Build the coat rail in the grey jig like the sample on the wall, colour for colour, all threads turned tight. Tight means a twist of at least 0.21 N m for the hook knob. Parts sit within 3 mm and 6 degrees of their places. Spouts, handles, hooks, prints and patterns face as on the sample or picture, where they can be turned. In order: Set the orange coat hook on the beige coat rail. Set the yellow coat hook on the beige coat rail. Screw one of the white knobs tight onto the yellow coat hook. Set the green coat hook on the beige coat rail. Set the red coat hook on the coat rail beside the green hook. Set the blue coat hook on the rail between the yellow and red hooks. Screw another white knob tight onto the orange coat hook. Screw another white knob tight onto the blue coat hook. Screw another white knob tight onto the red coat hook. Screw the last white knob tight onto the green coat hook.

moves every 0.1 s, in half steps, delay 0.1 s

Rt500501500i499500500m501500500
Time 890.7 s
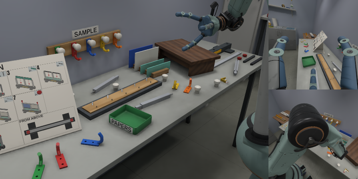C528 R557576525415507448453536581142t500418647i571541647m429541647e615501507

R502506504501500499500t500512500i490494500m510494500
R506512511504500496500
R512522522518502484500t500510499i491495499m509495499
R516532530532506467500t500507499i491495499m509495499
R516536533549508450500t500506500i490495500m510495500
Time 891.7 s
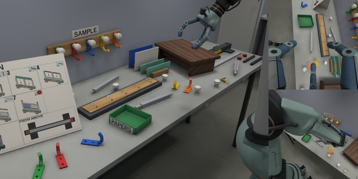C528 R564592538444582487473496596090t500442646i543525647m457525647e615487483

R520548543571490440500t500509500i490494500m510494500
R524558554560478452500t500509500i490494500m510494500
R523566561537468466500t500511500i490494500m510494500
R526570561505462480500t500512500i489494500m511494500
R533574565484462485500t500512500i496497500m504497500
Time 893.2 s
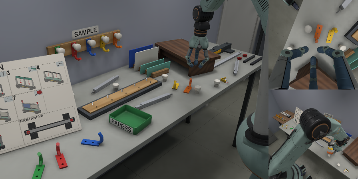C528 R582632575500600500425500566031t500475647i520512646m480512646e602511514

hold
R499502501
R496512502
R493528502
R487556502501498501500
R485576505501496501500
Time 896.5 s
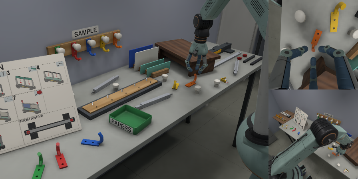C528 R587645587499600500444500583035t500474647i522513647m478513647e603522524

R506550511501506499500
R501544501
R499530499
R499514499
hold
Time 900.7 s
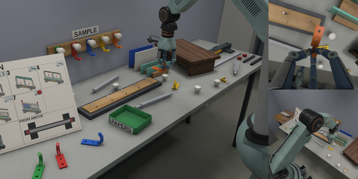C528 R543633569500600500585500552006t500490646i510506646m490506646e584519512

hold
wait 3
R494504497
R486510495
R473520491
R463526490500498500500
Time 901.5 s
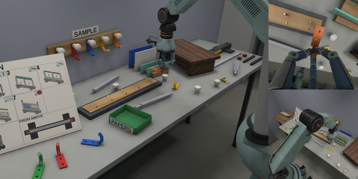C528 R541635568500600500585500553006t500490646i510506646m490506646e583520512

R461530489
R467528489
R477522493
R487516496500500500500
R496510499
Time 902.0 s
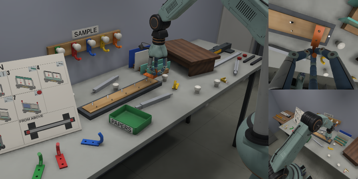C528 R532642566500600500585500553006t500490646i510506646m490506646e577526512

hold
hold
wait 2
R503502500
R504504498
R504506498
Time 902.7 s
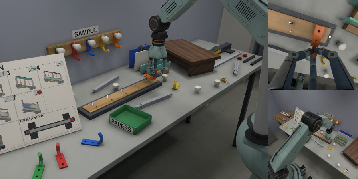C528 R532643565500600500585500553006t500490646i510506646m490506646e577527513

R500506500
R500510500
R500512500
R500516500
R500518500
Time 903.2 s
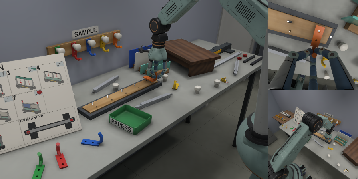C528 R533645565500600500585500553006t500490646i510506646m490506646e576528513

R500518500
R500512500
R500506500
hold
hold
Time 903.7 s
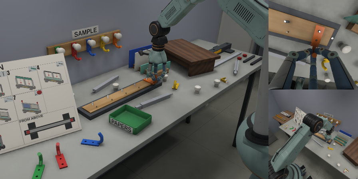C528 R533649565500600500585500553006t500490646i510506646m490506646e576530514

hold
Rt500508496i489494494m511494494
R500498500t500501500i499500500m501500500
Rt500498500i502501500m498501500
Rt500496500i503502500m497502500
Rt500489499i508505499m491505499
R500498500t500485499i512507499m488507499
R500490500t500489500i509505500m491505500
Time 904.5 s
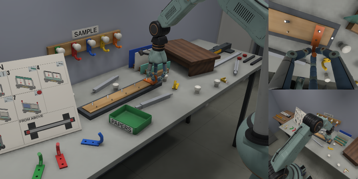C528 R533649565500600500585500553017t500484646i514509647m486509647e576530514

R500478500
R507458501
R517444499499504499500
R535456500499522499500
R554480500500544497500
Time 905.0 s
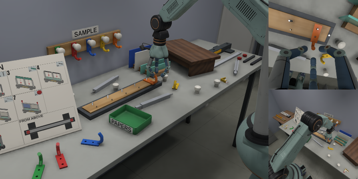C528 R534640565500600500585500552037t500473646i523514647m477513646e578524512

R555498502501568499500
R545508501500586500500
R541512499500596500500
R538510500500594497500
R541510499500582497500
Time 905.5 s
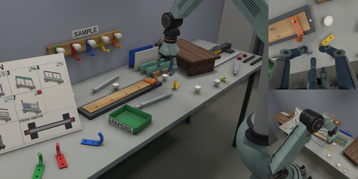C528 R546639566500600500600500499037t500473646i523514647m477513646e585519512

R541512499500566500500
R535510500500542500500
R527508500500520500500
R514504499
hold
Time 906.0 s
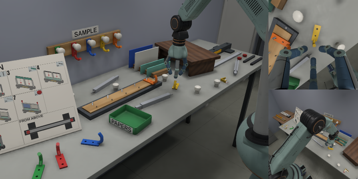C528 R556642565500600499582500442037t500473646i523514647m477513646e589517513

R501500501
hold
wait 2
R496508499500502500500t500502499i497498499m503498499
R494518497501504499500t500507498i491494497m509495497
R494532497501506499500t500503500i496497499m504498499
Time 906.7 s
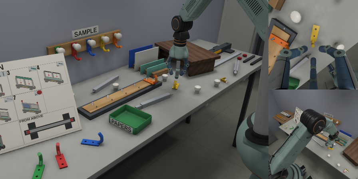C528 R557643565500600499581500441036t500474646i522513646m478513646e589518514

R497546497501506499500t500499501i502501501m498501501
R499548499i505503502
R499542499501502501500m496502501
R500530500
R500522500t500499500
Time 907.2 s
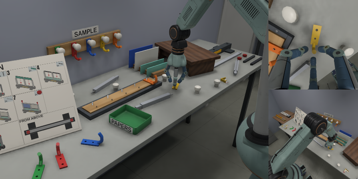C528 R556653565501600500578500438033t500475646i521512647m479512646e586524517

hold
R500504500
hold
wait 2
Rt500505500i495497500m504498500
hold
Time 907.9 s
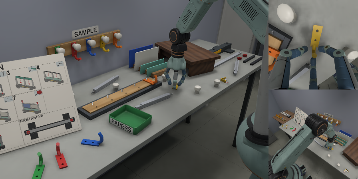C528 R556656565500600500578500438035t500474646i522512647m478513646e585526518

Rt500505500i495497500m504498500
Rt500505500i495497500m504497500
Rt500505500i495497500m504497500
Rt500505500i495497500m504497500
Rt500505500i495497500m504498500
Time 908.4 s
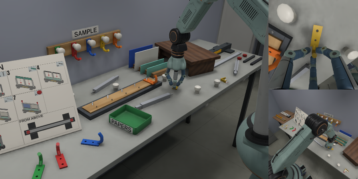C528 R556656565500600500578500438018t500483646i514508647m484509646e585526518

Rt500505500i495497500m504498500
Rt500505500i495497499m504498500
Rt500503500m504497500
Rt500503498i494497497m505497497
Rt500509495i487492492m513493492
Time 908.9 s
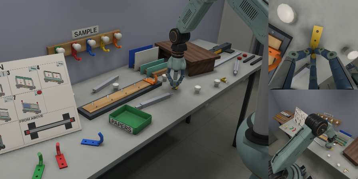C528 R556656565500600500578500438009t500488647i510506647m488507648e585526518

Rt500515491i480489486m519489487
Rt500515491i480489486m519489487
R500492500
R500480500
R499458499
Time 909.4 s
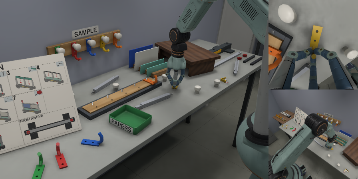C528 R556655565500600500578500438006t500489646i508505646m489506646e585525518

R499430499
R484408494
R462398485
R432414473500498500500
R406446463503496503500
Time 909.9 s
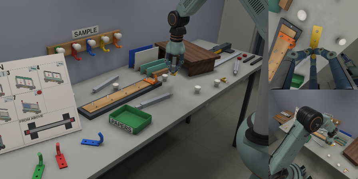C528 R551633563500600501578501438006t500489646i508505646m489506646e588514510

R403478461516478512500
R419498464538452527500
R438504468545428528500
R451504474536412511500
R450508481518406489500
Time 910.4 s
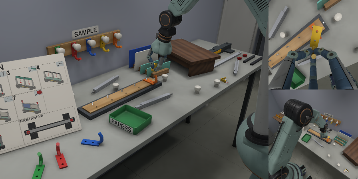C528 R529629553480596522594525477006t500489646i508505646m489506646e584507498

R447514484497408468500
R451530485483424460500
R463550490474448463500
R479556497478470474500
R491544498
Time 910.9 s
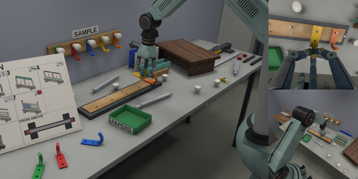C528 R517638549498600503591501542006t500489646i508505646m489506646e572519502

R499526499
R501510499
hold
hold
hold
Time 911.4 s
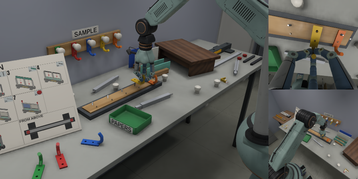C528 R517642549500600501590500544006t500489646i508505646m489506646e569526504

hold
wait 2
R503504503500496500500
R504508504499494499500
R503510503
R501510501
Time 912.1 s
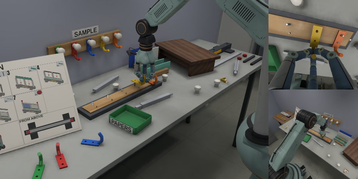C528 R517644549500600500588500547006t500489646i508505646m489506646e569526505

R500512500
R500514500
R500518500
R500520500
R500518500
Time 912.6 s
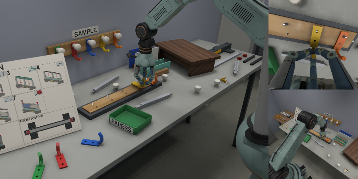C528 R517648550500600500588500547006t500489646i508505646m489506646e568528506

R500512500
R500506500i480490487m519488487
hold
hold
Rt500507496i490495494m510494494
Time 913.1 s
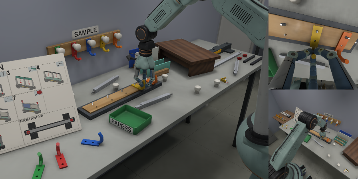C528 R517650550500600500588500547006t500489646i508505646m489506646e567530507

R500498500t500501500i500499500m501500500
Rt500498500i502501500m498501500
Rt500496500i503502500m497502500
Rt500490499i511506499m491505499
R500498500t500479500i520512499m482510500
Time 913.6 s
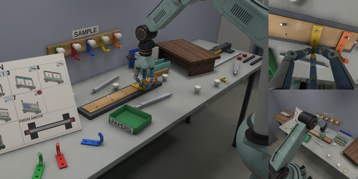C528 R517650550500600500588500547013t500485646i511506647m486508646e567530506

R500490500t500483500i516510500m486508500
R501476501t500490501
R507454501
R520440502501498501500
R544448505504494504500
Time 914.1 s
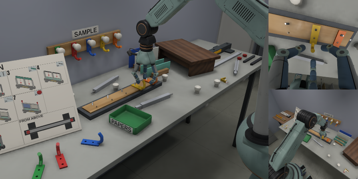C528 R518642550500600500588500547051t500467647i529517646m471517646e569526505

R570464509507486507500
R593482511515468511500
R604494511522452512500
R604498511526436507500
R595498511524424500500
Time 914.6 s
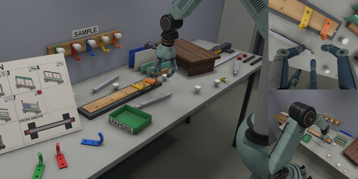C528 R540636553490599513571499570051t500467647i529517646m471517646e583510502

R587498512519418491500
R587498512513416482500
R590498514502416477500
R591498516492422473500
R589498516483438477500
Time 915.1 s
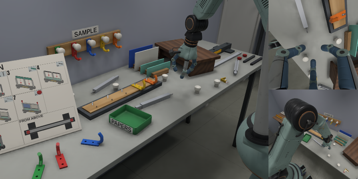C528 R562635556488598517511485598051t500467647i529517646m471517646e595503502

R580500513481456482500
R568512511484472488500
R554524509490484493500
R533528506494490495500
R513524504
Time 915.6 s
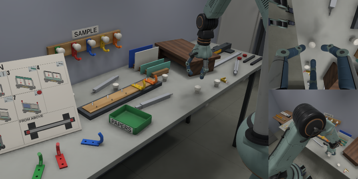C528 R583637559499600501472499596051t500467647i529517646m471517646e602506509

R501514501
R499506499500500500500
hold
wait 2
R500508500
R501518501
